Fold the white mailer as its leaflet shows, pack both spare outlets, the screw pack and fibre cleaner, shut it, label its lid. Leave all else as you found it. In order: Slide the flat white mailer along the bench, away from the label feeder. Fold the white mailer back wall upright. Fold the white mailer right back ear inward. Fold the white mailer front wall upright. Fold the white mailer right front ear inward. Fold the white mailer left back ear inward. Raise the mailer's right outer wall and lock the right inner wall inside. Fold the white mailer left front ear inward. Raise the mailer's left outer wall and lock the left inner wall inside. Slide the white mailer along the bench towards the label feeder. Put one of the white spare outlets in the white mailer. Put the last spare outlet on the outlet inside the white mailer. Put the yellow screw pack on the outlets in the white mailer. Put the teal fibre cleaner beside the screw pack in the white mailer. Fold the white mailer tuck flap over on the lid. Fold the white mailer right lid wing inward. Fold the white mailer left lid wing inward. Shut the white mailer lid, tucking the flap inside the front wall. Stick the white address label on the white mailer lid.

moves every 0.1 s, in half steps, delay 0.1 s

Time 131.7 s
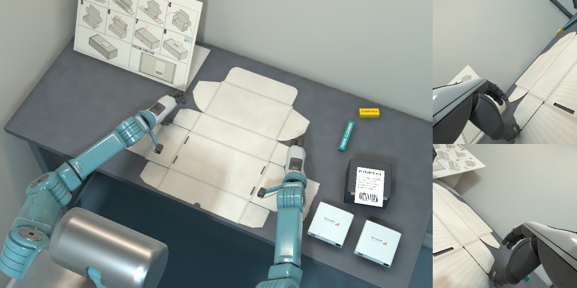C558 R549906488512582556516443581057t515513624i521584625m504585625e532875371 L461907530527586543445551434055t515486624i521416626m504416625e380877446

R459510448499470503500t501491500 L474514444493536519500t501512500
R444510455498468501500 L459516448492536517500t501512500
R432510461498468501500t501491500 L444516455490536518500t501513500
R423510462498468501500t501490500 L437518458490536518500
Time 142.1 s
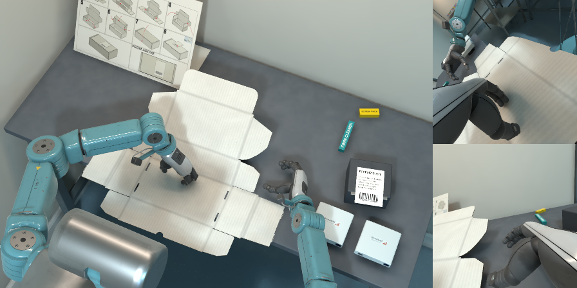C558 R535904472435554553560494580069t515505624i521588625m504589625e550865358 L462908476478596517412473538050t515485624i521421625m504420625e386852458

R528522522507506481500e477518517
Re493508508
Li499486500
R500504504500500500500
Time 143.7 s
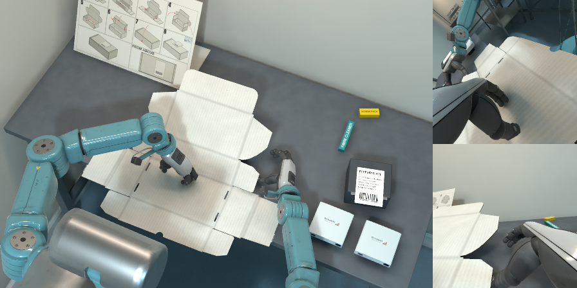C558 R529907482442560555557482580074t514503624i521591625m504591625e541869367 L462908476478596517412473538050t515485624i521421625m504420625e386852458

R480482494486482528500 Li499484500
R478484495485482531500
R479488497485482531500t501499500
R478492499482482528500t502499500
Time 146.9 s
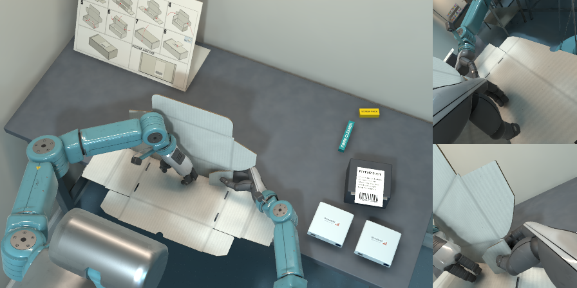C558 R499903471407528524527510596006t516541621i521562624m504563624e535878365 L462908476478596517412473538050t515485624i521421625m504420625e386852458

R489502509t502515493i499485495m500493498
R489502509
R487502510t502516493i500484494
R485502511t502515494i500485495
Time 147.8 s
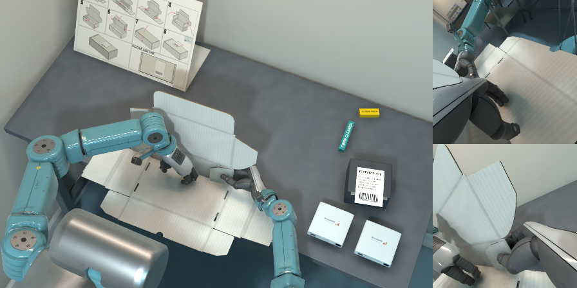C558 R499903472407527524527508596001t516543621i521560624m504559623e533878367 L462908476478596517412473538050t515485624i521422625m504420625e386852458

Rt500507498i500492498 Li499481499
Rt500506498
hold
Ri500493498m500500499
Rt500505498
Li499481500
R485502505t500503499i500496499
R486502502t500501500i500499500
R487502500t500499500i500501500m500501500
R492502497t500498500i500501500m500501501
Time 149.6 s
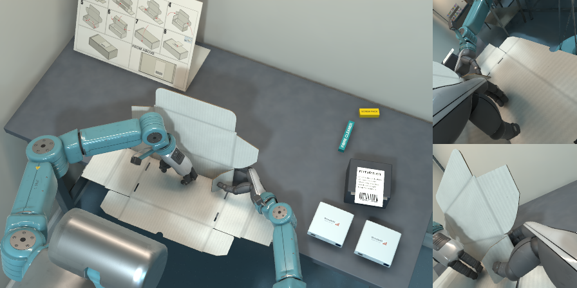C558 R498902469407527523526507596034t516525624i521576625m504573625e535879364 L462908476478596517412473538050t515485624i521420625m504420625e385852458

R534504487500498500500t500496500i500504499m500507499
R548506494t500495500i500504499m500508499
R556504498500500500500m500505499
R559498495m500498500
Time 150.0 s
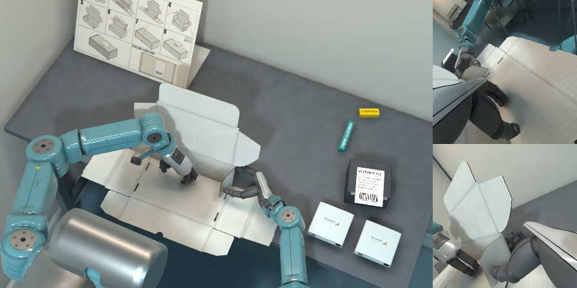C558 R504903466406527522525507597051t515517624i521584625m504582625e537879362 L462908476478596517412473538050t515485624i521420625m504420625e385852458

R551496492i501497500
R529500496i500496501m500496501
R510502502i500496500 Li499482500
Ri500497500
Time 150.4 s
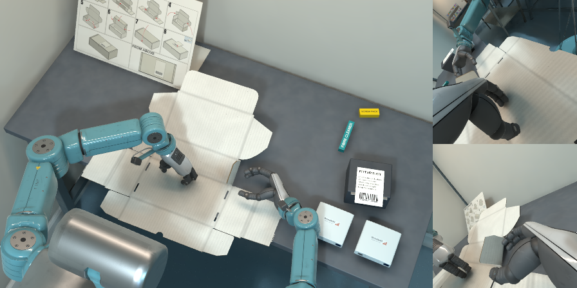C558 R514902465407527523526507596052t515514624i521582625m504580625e539877361 L462908476478596517412473538050t515485624i521420625m504420625e385852458

hold
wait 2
R501506506
hold
R502506505
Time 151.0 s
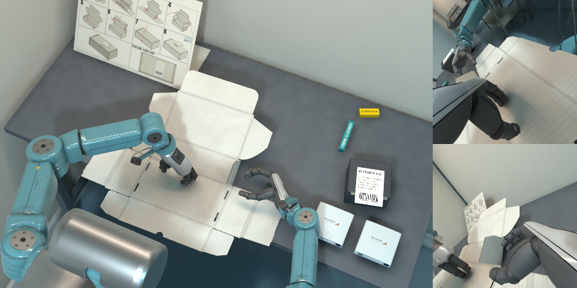C558 R514902465407527523526507596050t515514624i521580625m504579626e538877362 L462908476478596517412473538050t515485624i521420625m504420625e385852458

hold
hold
Li500483500
R507502490504500494500
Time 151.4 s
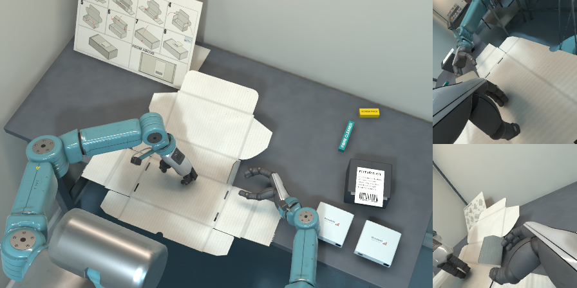C558 R514902465407527523526507596050t515514624i521580625m504579626e538877362 L462908476478596517412473538050t515485624i521420625m504420625e385852458

R515498460515498484500t500505499i500497500m500498499e531508446
R518494434524496476500t500501500i500499500
R516494425526494471500t500504500i500498500
R509494423526494471500t500510500i500493500m500496500
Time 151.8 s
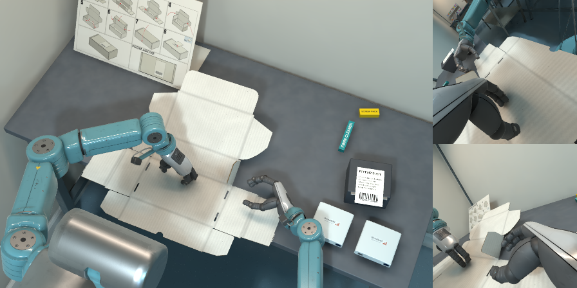C558 R517901455410537525524492597047t515516624i521578625m504578625e543879352 L462908476478596517412473538050t515485624i521421625m504420625e385852458

R503494424525494473500t500501500i500499500m500500501
R492496425525494473500t500497500m500500501
R477496429527494472500
R461498434527494472500
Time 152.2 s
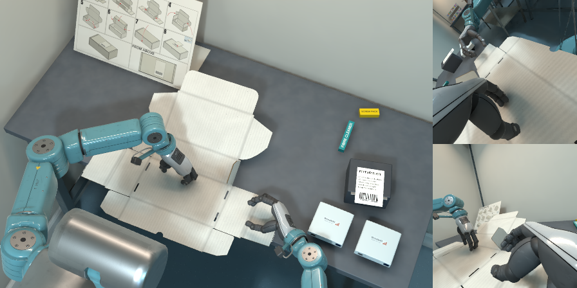C558 R517900439419550531516469594043t515518624i521576625m504577626e548881333 L462908476478596517412473538050t515485624i521421625m504420625e385852458

R451500441527494472500e497504431
R445504446525494473500
R438508451525494473500
R434512456525494473500
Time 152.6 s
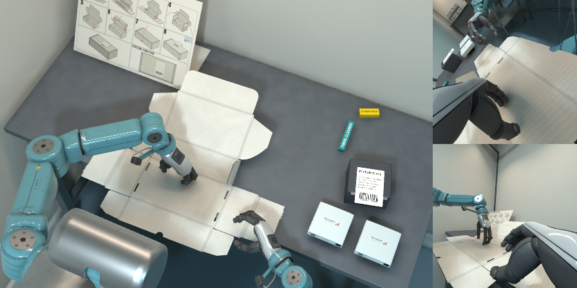C558 R508900427428558538506451587045t515517624i521577625m504577626e547882318 L462908476478596517412473538050t515485624i521421625m504420625e385852458

R431516464527494472500
R430520472527496472500
R427524480525496473500 Li499482500
R426528492525494473500e470528496
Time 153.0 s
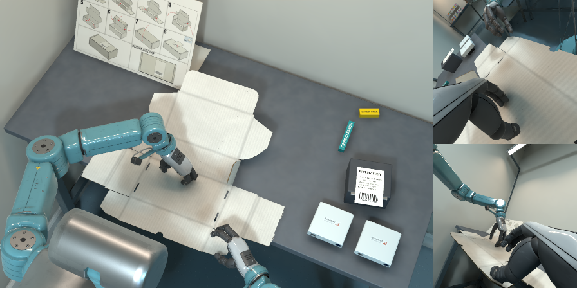C558 R492904418441564549489433574045t515517624i521577625m504577626e542886310 L462908476478596517412473538050t515485624i521421625m504420625e385852458

R427532505524494471500e463532510
R428534515526494471500e454540519
R430536525527494472500
R445532525520496477500
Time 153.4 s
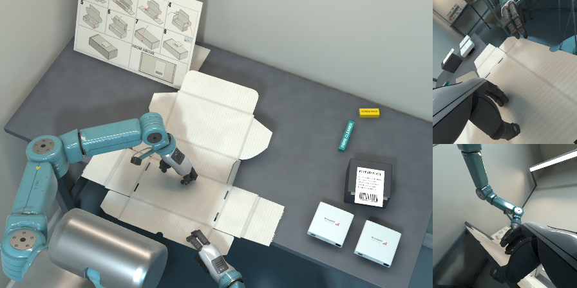C558 R476910419453565560471425559045t515517624i521577625m504577626e534893311 L462908476478596517412473538050t515485624i521421626m504420625e385852458

R474516516
hold
R503502503500500500500
Li500482499
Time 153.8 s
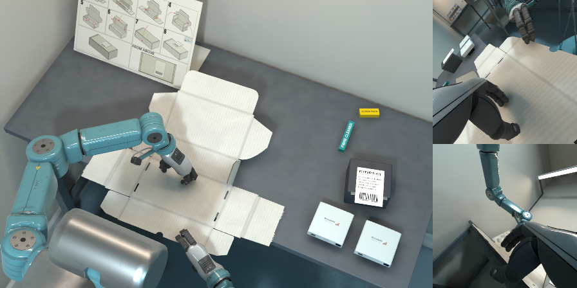C558 R471913422457564564464423553045t515517624i521577625m504577626e527898314 L462908476478596517412473538050t515485624i521421626m504420625e385852458

hold
hold
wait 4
R515502524498496501500
R525498541497492499500
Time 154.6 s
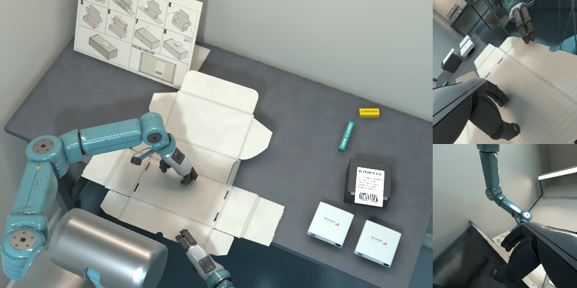C558 R471913422457564564464423553045t515517624i521577625m504577626e527898313 L462908476478596517412473538050t515485624i521421626m504420625e385852458

R518474536497490499500 Li500483499
R507450516497488497500
R506438519493484494500t499501500e562460549
R510440531492482493500e552460562
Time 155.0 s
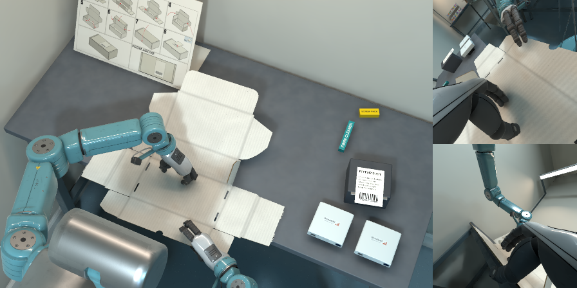C558 R474908427453565560460424552047t517515624i521577625m504577626e532896321 L462908476478596517412473538050t515485624i521420625m504420625e385852458

R515444542492486493500t497504500
R517452552492492493500t496505500
R520464559492496493500t496506500
R523476564492500493500
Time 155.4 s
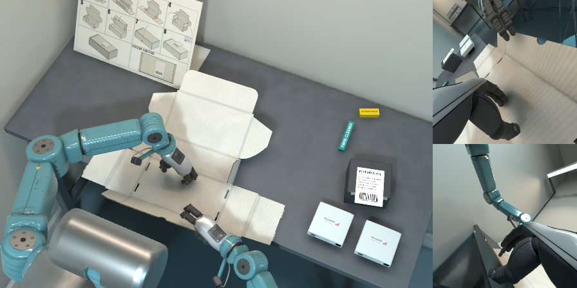C558 R476897434452571551451430551048t517514624i521577625m504577626e540889334 L462908476478596518411473538050t515485624i521420625m504420625e386852458

R523490569492500493500t496506500
R523502569491500491500t495506500
R522518567491500489500
R521526561491500491500t494507499 Li501484500
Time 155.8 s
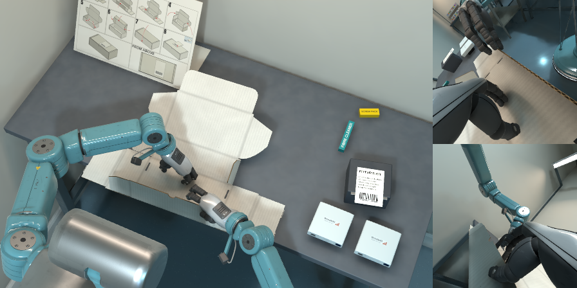C558 R481894446455577546447436556047t518515625i521577625m504577626e541884347 L462908476478596518411473538050t515485624i521420625m504420625e385852458

R514520540495500494500t493505499
Rt493503499 Li501485501
R504508509
Rt491500499
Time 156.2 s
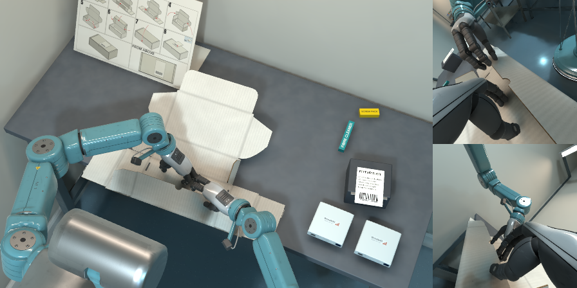C558 R483897453459581542444441558042t518520624i521577625m504577626e539882354 L462908476478596518411473537050t515485624i521420625m504420625e385852458

R504508509t490499499
hold
Rt489498499
R503506503503500501500t488498500
R494492477507500506500t488497500
R484482446511500510500
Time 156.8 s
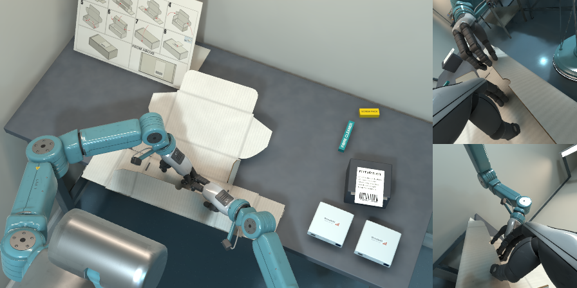C558 R483897453459581542444441558042t516520624i521577625m504577626e539883353 L462908476478596518411473537050t515485624i521420626m504420625e385852458

R476492423514500511500t494496500
R473506422514500511500t498496500
R482510451t501497500 Li501485499
R493506484502500504500t505499500
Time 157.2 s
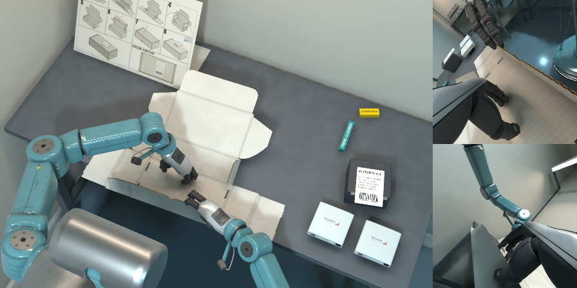C558 R478894439453573550449432553045t507517624i521577625m504577626e541887339 L462908476478596518411473538050t515485624i521421626m504420625e385852458

Rt507501500
Rt506501500 Li501485500
Rt504501500
hold
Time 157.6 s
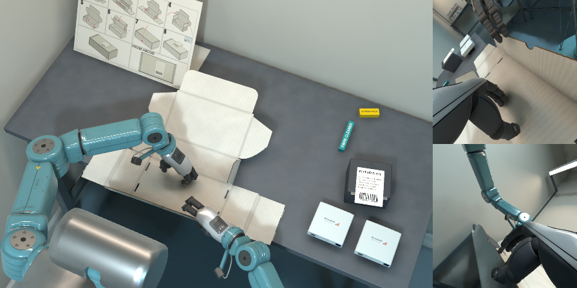C558 R477895436452572550450431552046t512516624i521577625m504577626e541888336 L462908476478596518411473538050t515485624i521420625m504420625e385852458

hold
R519510489499488507500t501499500i500501500m500501499
R536514477499476512500t500493500i500507500m500507499
R547514472500470515500t500493500m500507500 Li500486501
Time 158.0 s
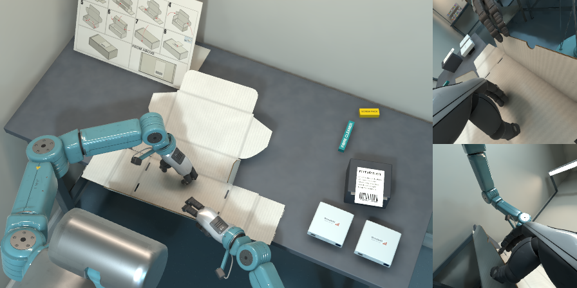C558 R478895435450572548450430551046t515516624i521577625m504577625e541888336 L462908476478596518411473538050t515485624i521420625m504420625e386852458

R543514474501470517500
R545516477499470518500
R547520483499470516500e498496525
R550522495500470515500
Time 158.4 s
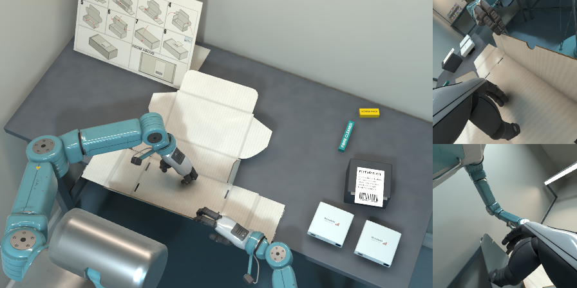C558 R486897429434565538448425541059t515510624i521584625m504584625e539890334 L462908476478596518411473538050t515485624i521421625m504420625e385852458

R550524508500472513500
R541512532500482509500
R531496554501496502500
R518490564503504497500
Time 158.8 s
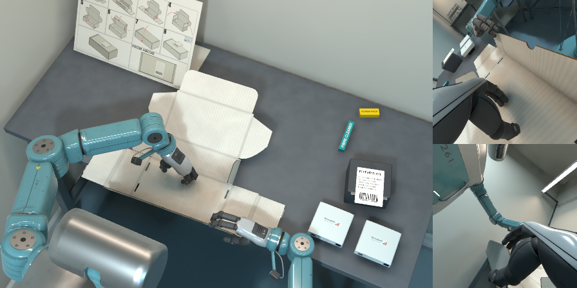C558 R496901429421557523450418529059t515510624i521584625m504584625e538887346 L462908476478596518411473538050t515485624i521421625m504420625e386852458

R507490567502508495500
R491494568505510496500 Li501485500
R474498564506508495500
R459504554506506495500t498500500
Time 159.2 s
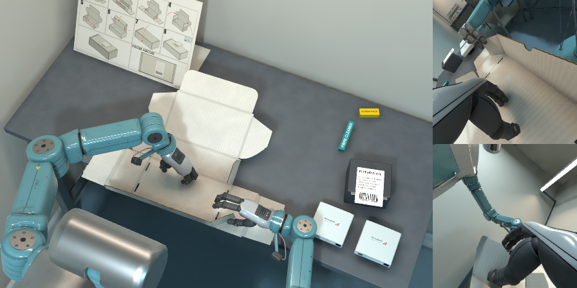C558 R498898442423558528449419529060t517509624i521584625m504584625e535884357 L462908476478596518411473538050t515485624i521421625m504420625e386852458

R447508542505506498500e477504522
R439512526504502498500t498500500
R436516509502496499500t498501500
R435520492502492499500
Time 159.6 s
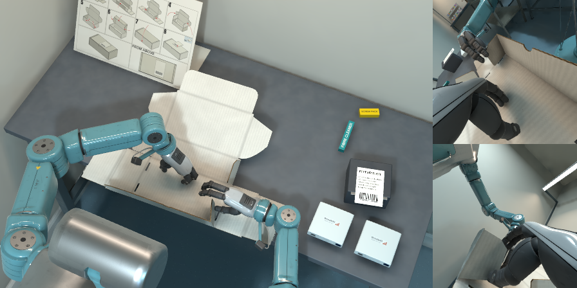C558 R488899451426558532448419527060t515508624i521584625m504584625e530884363 L462908476478596518411473538050t515485624i521421625m504420625e386852458

R443520482500490500500
R467514484
R489508494t501501501
Rt502501501
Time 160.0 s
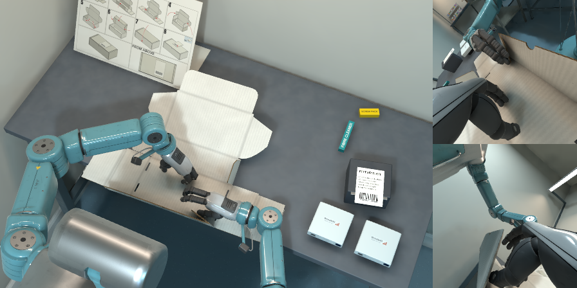C558 R476902448424559528446419524060t513509624i521584625m504584625e526887362 L462908476478596518411473538050t515485624i521421625m504420625e386852458

R502502504
hold
Rt502500500
hold
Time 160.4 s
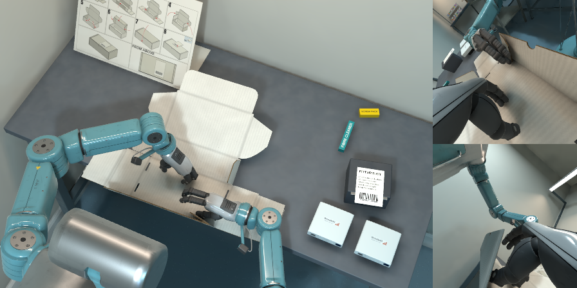C558 R476902448424559528447419524059t514510625i521584625m504584625e526888362 L462908476478596518411473538050t515485624i521421625m504420625e386852458

Rt502500499
hold
hold
hold
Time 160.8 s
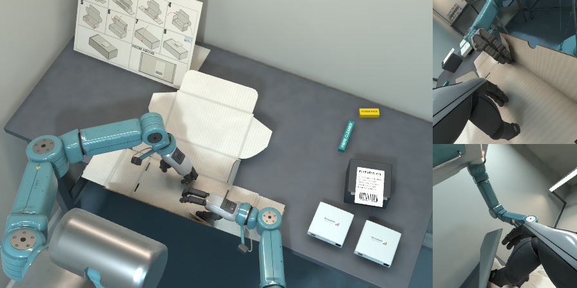C558 R476902448424558528447419524059t515510624i521584625m504584625e526888362 L462908476478596518411473538050t515485624i521421625m504420625e386852458

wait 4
R507502506
R532492516500506500500
R560482525500512500500t500499501
R580480512500514500500
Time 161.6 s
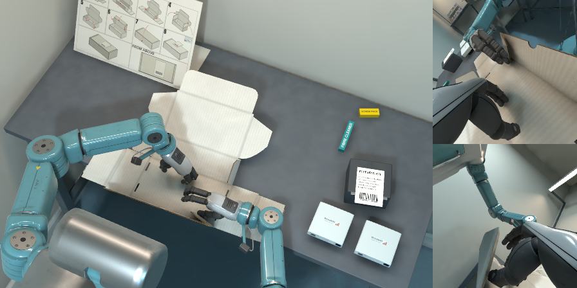C558 R478902449424558530447419525059t516510624i521584625m504584625e526887363 L462908476478596518411473538050t515485624i521421625m504420625e386852458

R589484492500512500500e544488471
R587486478500508500500
R575486477
R546492486
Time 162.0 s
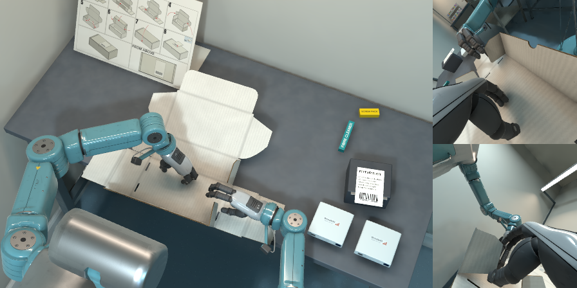C558 R494898449427559536449419529060t516509625i521584625m504584625e534884358 L462908476478596518411473538050t515485624i521421625m504420625e385852458

R516498497498500501500
hold
hold
hold
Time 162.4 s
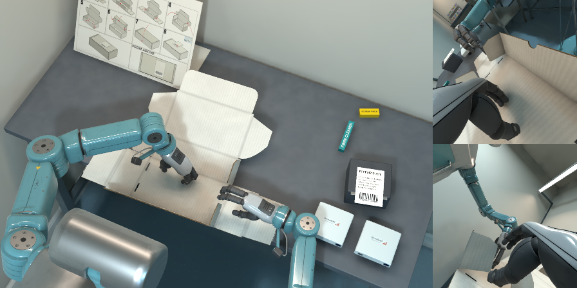C558 R502896446427558536449419529060t516509625i521584625m504584625e537883356 L462908476478596518411473538050t515485624i521421625m504420625e385852458

hold
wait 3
R517480499493500485500t500503499i500496500m500496500 L493514499
R529454496489500470500 L493498499502498508500t500503500i501482500m500498500
R521440503486498465500t499504500m500496500 L478488505495488498500t500509500i501477498m500492500
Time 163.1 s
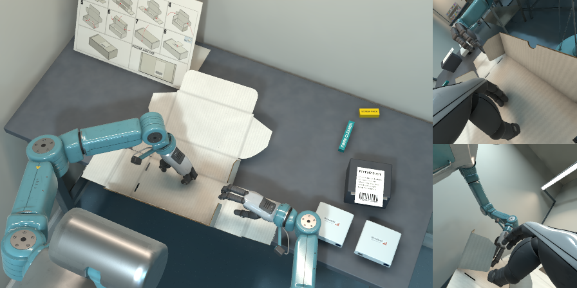C558 R504893445432565534444424532057t516510625i521582625m504582625e538882356 L462907477477596518412472537052t515485624i521418626m504420625e385852459

R498442514486498465500m500499500 L460484509490478487500t500511500i501477496m500489500
R471456529486498465500t500508500i500495500m500497500 L447484518487472482500i500498499
R449472537487498466500t500501500i500499501m500499500e503444549 L447484518485472481500i499510501e424494488
R439486541487498466500t500505499i500496500m500498499 L447486518482470480500t500502500i499513502
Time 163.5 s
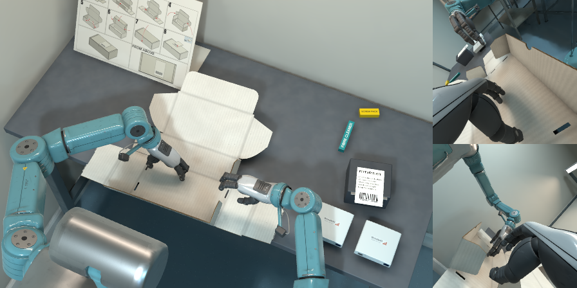C558 R502883449451583526426444537047t515516625i521578625m504579625e546870360 L454904479484599507405483525077t515496624i522399624m504410625e375852458

R439492541486500465500t500498500i500502500m500501500 L447488518482470480500
R438498542486500465500 L446492520485472481500
R438502543486498465500 L446492522485472481500
R441510544486498465500 L446496522484472479500
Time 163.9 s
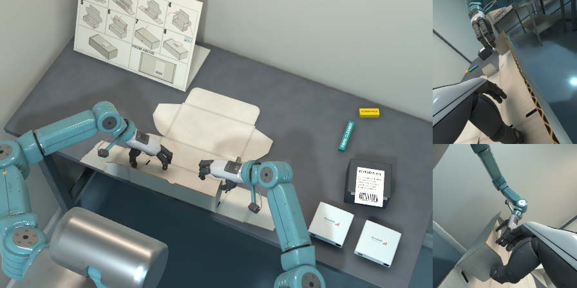C558 R492882456471594517415466541048t515516624i521578625m504579625e542859373 L444902482497600494400498507073t515497624i521409625m504409625e360851454

R444516545488498464500 L446498522484472479500
R453532541489498466500 L446500522484472479500
R465550534487498466500 L447502524484472479500
R477562522486500465500e429468541 L448506526482472480500
